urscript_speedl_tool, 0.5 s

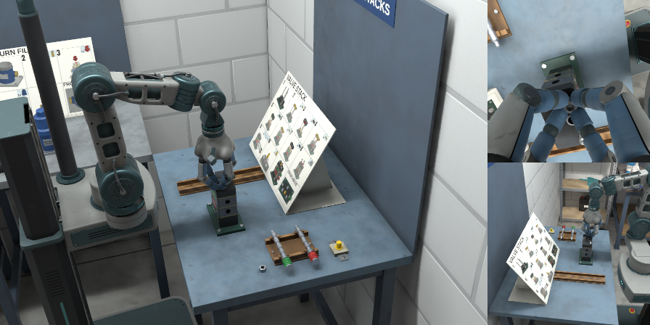R -121 922 1330, 0 100 0, -69 0 73, 11, tips 0 -14 156, 17 0 156, 0 17 157, -15 0 157. Base. Camera 1080, -3 54 84, 100 5 0

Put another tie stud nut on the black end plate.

speedl(in_tool([0.003, 0.000, 0.001, 0.00, 0.00, 2.05]), a=5)
rq_move(255)
set_thumb([0.000, 0.000, 0.000])
set_index([0.000, 0.000, 0.000])
set_middle([0.000, 0.000, 0.000])
set_ring([0.000, 0.000, 0.000])
set_base([0.000, 0.000, 0.000])
